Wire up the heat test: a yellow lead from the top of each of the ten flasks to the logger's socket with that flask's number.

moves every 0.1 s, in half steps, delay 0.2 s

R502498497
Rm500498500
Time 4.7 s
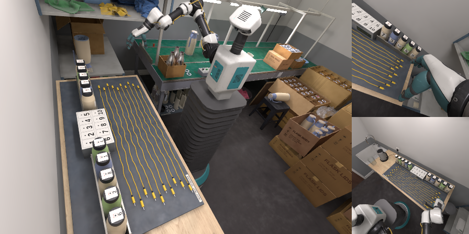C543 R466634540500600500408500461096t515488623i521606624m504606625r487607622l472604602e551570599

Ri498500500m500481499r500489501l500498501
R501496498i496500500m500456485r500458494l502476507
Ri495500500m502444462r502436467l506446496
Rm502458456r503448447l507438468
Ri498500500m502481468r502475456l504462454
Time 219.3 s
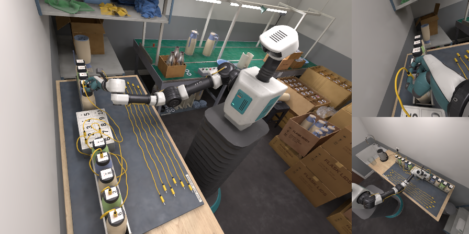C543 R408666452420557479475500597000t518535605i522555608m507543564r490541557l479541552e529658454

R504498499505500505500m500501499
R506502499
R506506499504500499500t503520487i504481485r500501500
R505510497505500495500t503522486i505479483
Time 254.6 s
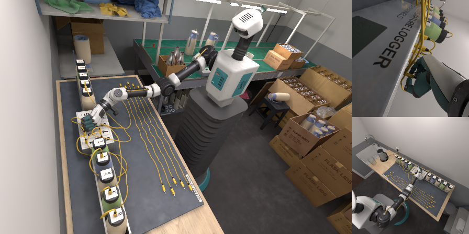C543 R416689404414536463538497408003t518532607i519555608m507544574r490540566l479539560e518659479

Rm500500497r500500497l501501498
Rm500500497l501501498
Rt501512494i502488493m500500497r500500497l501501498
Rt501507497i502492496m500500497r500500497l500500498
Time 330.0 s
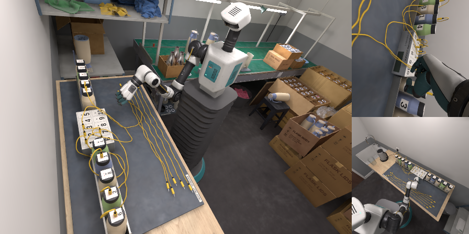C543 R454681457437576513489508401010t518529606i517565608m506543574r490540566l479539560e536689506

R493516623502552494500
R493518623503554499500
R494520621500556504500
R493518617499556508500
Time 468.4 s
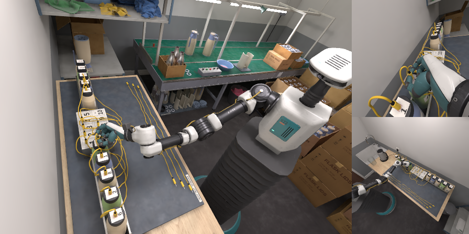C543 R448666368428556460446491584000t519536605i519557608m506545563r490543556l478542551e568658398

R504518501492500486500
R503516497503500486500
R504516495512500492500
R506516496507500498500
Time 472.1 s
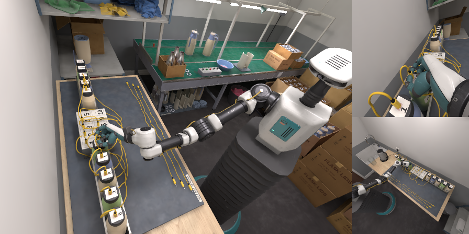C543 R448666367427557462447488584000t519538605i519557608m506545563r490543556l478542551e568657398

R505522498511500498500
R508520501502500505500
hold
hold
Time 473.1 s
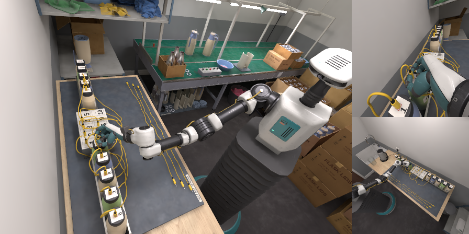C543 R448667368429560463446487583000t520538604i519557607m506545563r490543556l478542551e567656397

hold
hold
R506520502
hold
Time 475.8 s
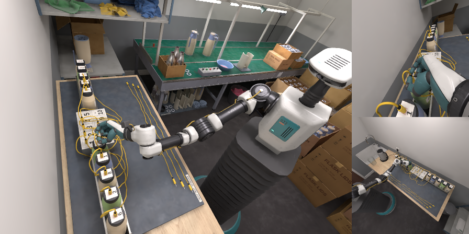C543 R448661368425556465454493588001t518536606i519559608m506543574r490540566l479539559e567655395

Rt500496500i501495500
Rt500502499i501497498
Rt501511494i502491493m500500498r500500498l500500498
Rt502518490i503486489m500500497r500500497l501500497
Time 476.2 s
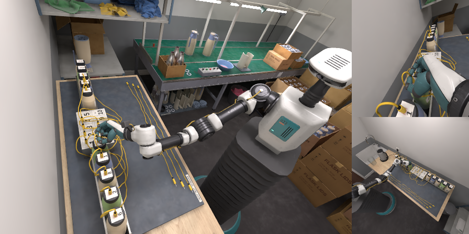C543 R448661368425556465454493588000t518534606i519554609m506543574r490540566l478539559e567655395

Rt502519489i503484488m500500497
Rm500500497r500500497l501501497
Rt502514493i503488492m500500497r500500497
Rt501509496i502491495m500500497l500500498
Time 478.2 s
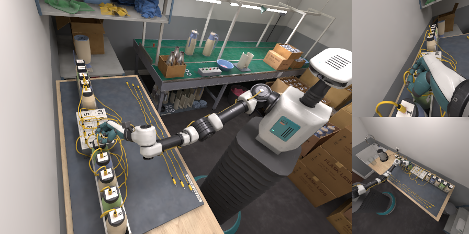C543 R448662368424555464453493588000t518539604i519552606m506545563r490543556l478542551e567655396

hold
hold
R506522500
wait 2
R504522501
R502522501
hold
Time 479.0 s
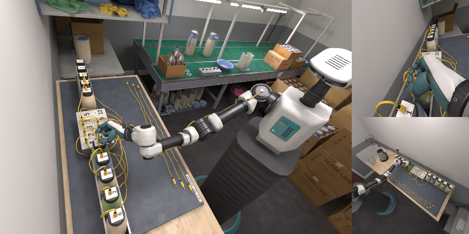C543 R448662368424555464453493588000t518539604i519552606m506545563r490543556l478542551e567655396

R500522500
hold
R500524500
R500524500
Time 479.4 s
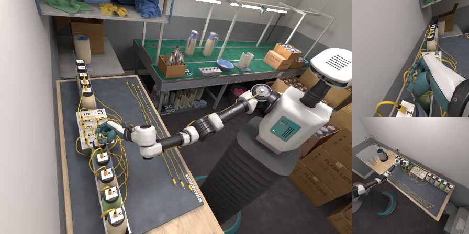C543 R448662368424555465453493588000t518539604i519552606m506545563r490543556l478542551e567654395

hold
R500524500
R499524502
hold
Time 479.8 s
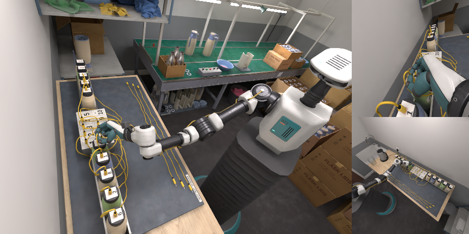C543 R448662368424555465453493588000t519539604i519552606m506545563r490543556l478542551e567654395

R502524501
hold
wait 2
R504516500t502520487i504481486m500500501l500500501
R506508500t501511495i502491494m500498503r500500503l501498502
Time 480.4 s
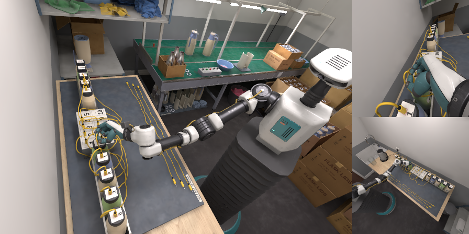C543 R448662368424555465453493588000t519539604i519552606m506545563r490543556l478542551e567654395

R506502502t499498501i499505500m500500506r500496506l501499504
R506494502t499493503i499509502m500499506r500497508l500498504
R507494503t499492503i499510501m500500505l500499503
R508492501t499493502i499507501m500500502r500500504
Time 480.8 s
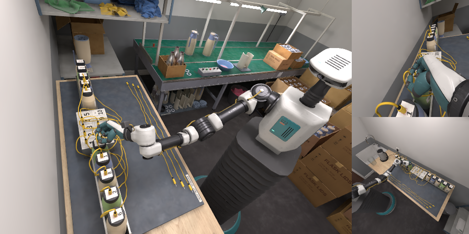C543 R448662368425556465453493588000t519538604i519553607m506543565r490543558l478541552e567654395

Rt499498500i499502500m500500505l501500502
Ri500499500r500500502
Rt500501500m500500502r500500501
Rt500501500m500500501l500500502
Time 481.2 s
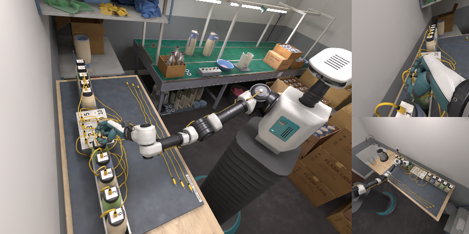C543 R448661369425556465454493588008t518531607i518563608m506543570r490540565l478540556e567655396

hold
Rt500505500i500495500l500499502
hold
Ri500495500
Ri500495500
Rt500501500i500495500
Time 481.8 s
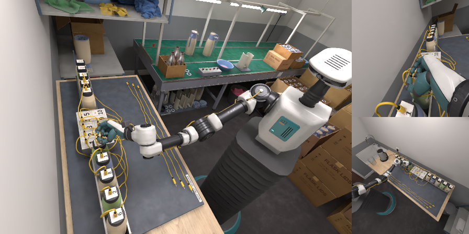C543 R448661368425556465454493588001t517535607i518559608m506543574r490540566l478539559e567655396

Rt500497500i500497500
Rt500503497i501495497m500501499r500500499l501500499
Rt501508495i502492495m500500497r500500497l501500497
Rt501508496
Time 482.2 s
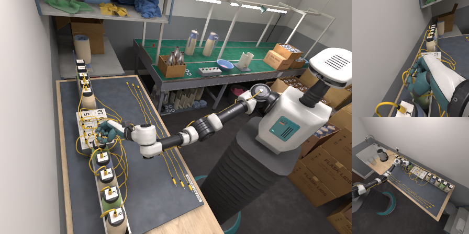C543 R448661368425556465454493588000t517535607i519555609m506543574r490540566l478539560e567655396

Ri501494497m500500497r500500497l501500497
Rm500500497r500500497l501501497
Rm500500497
Ri501494497m500500497r500500497l500500498
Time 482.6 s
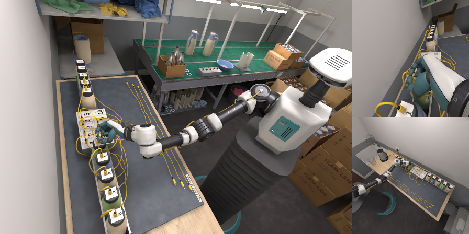C543 R448661368425556465454493588000t518536606i520553607m506543572r490540563l479539557e567655396

Rm500500497r500500497l500500498
hold
Rt501507497m500500497r500501497l500501498
R504500500
R503502499
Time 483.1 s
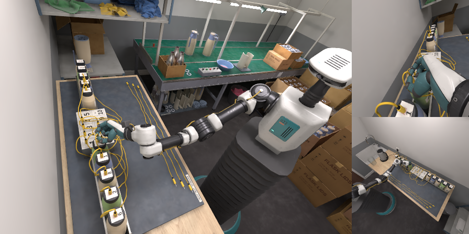C543 R448661368425556465454493588000t518536606i520553608m507543567r490540559l479540553e567655396

R503506499t500507497i501493496m500501498r500501499l500501499
R503508499t500509496i501492495
R501512498t500510495i501490494r500502499
R501514498t501511494i502489493m500501499l500501500
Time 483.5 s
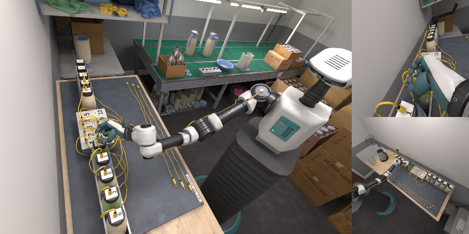C543 R448661368425556465454493588000t518537606i520553608m507544564r490541557l478541551e567655396

R503514497t501513494i502488493
R503516497t501514493i502487492
R507516498i503486492
R508516501
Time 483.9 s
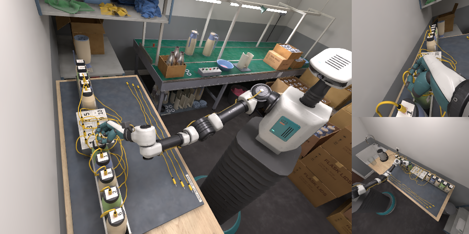C543 R448662368424555465454493588000t519538605i519553607m507545562r490542556l478542551e567654395

R505518504
R504518506
R500520504
R499520502
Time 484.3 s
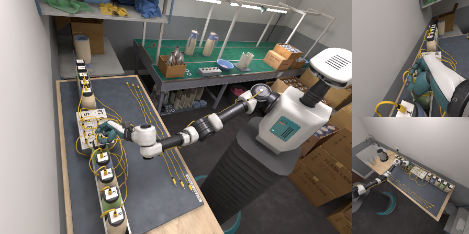C543 R448662368424555465453493588000t519538605i519553607m507545562r490543556l478542551e567655396

R501520498
R500522496
R502522494
R506522496
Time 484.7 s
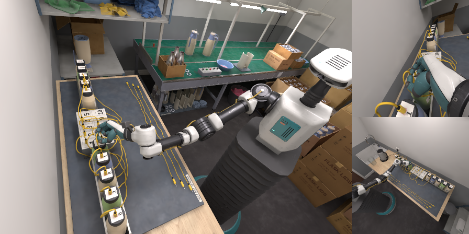C543 R448662368424555465454493588000t519538605i519553607m507545562r490543556l478542551e567654396

R507522498
R506524500
R506524502
R505524504
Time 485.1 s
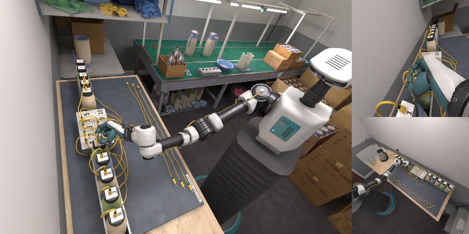C543 R448662368424555465454493588000t519538605i519553607m507545562r490543556l478542551e567654395

R503526503
R502526501
hold
hold
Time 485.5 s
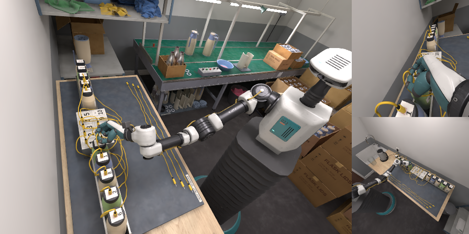C543 R448662368424555465453493588000t519538605i519553607m507545562r490543556l478542551e567655396

R503524499
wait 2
R504516500t500512494i502489493m500500501r499500500
R504508500t500504498i501498497m500499505r499499502l500500502
R504502500499502497500t499495501i499508500m500497508r500498507l501497505
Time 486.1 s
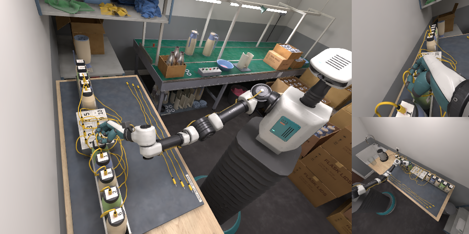C543 R448662368424555465454493588000t519538605i519553607m507545562r490543556l478542551e567655396

R506494500496504499500t498491502i498511501m500499508r500498509l501497507
R506492500494504498500t498490504i498511502m500500506
R506492500494504500500t499494502m500501505r500500504l500500504
R506496500494504500500t500498500i500502500l500500502
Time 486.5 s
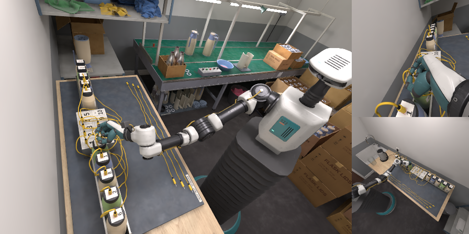C543 R448662368425556465454494589000t519536604i519557606m507543568r490541560l478540554e567655395

R506502500494504500500t500501499
R504506500i500499500
R503508499498502499500
R502510501
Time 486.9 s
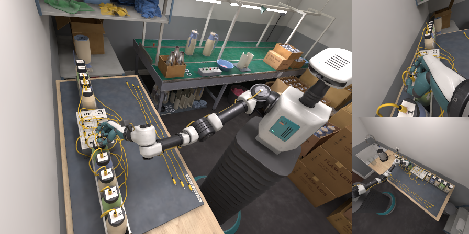C543 R448662368424555465457499590011t517529607i518565608m507544574r490540566l479539560e567654395

R504506501
R504504501
hold
R504496500
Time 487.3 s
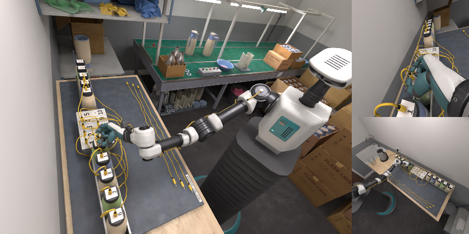C543 R448665368424555465458500591010t517530606i518565608m507544575r490540566l479539560e567654395

hold
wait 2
Rt500504500i500495500
hold
Ri500495500
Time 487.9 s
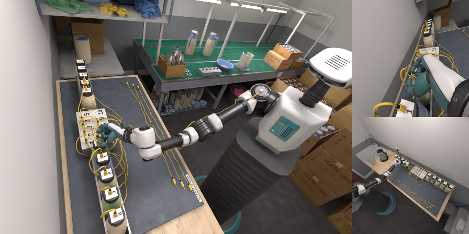C543 R448665368424555465458500591010t517530606i518565608m507544575r490540566l479539560e567654395

Rt500502500i501495500
Rt500502500i501495500
Rt500502500i501494500
Rt500501498i500497497m500500499
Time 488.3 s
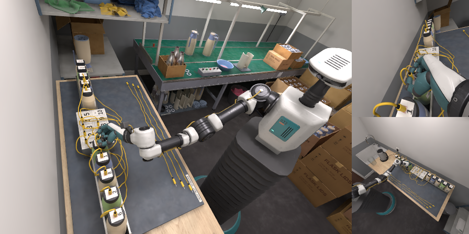C543 R448665368424555465458500591002t517534607i518558608m507544575r490540566l479539560e567654395

Rt501509494i502491493m500500497r500500497l500500498
Rt502516490i503485489l501500497
Rt503517490i504484489m500500497r500500497
Rt502518491i503482489m500500497r500500497l501501497
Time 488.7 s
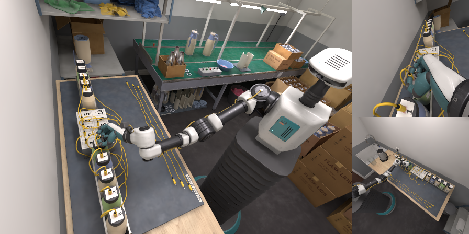C543 R448665368424555465458500591001t517534606i519557608m507544573r490540566l478539559e567654395

Rm500500497r500500497
Rt503517490i504482488m500500497l501500498
Rt502513492i503485490m500500497r500500497l500500498
Rt502510495i502488493m500500497l500500498
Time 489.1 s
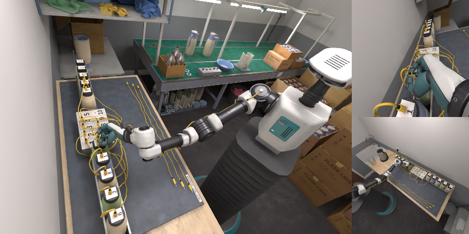C543 R448665368424555465458500591000t517536606i519556608m507544569r490540561l479540555e567654395

Rt502512494i502487491m500500497r500501497l500500498
R504494501t501507496i500491494m500500497r500501497l500501498
R504492501t501507497i499491494m500500497
R504492501m500501498r500501498
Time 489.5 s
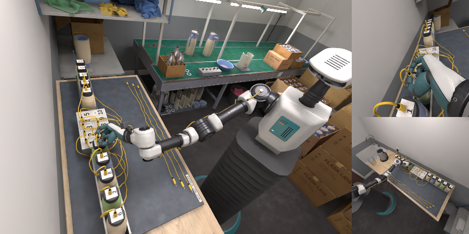C543 R448665368424555465458500591000t518536606i522556608m507544565r490541558l479540553e567654395

R506492500t502509496i502490494l500501499
Rt502509496r499502499
hold
R504492500t503511495i503488492
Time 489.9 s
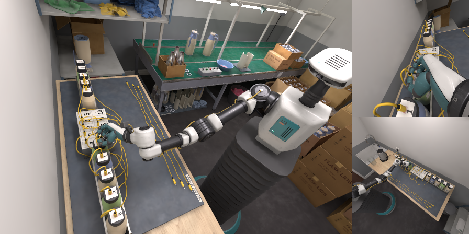C543 R448665368424555465458500591000t517535606i519556608m507545563r490542556l478541551e567654395

Rt503512494i503487491
Rt503514493i503485490
Rt504516491i504484488
Rt504518490i504482487
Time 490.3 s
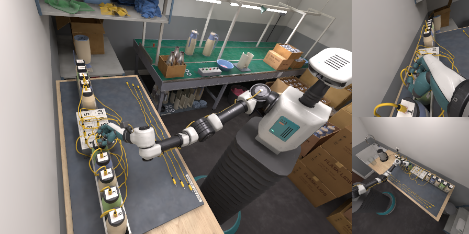C543 R448665368424555465458500591000t517535606i518556608m507545563r490543556l478542551e567654395

R506492502
R506490502
R506486502
R506480500
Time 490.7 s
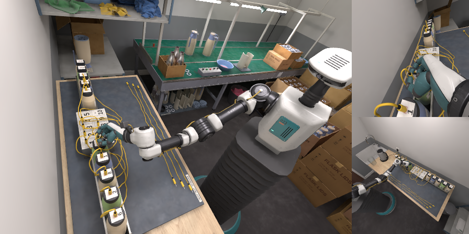C543 R448664368424555465458500591000t517536606i519556609m507545563r490543556l478542551e567654395

R506478500
R506484502t503515492i504484488
R504486501t502514493i503485489
R502488501
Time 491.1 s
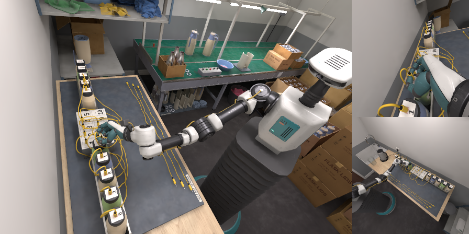C543 R449662368424555465458500591000t518536605i519556608m507545563r490543556l478542551e567654395

R503490499t503515492
R503492499i503484488
R504492500
Rt503516492i503483488
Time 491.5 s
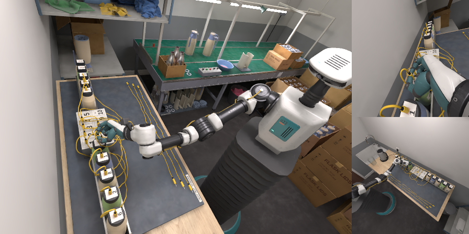C543 R448660368424555465458500591000t518536605i519556608m507545563r490543556l478542551e567653394

Rt503516491
Ri504483487
Rt503517491
R504496501
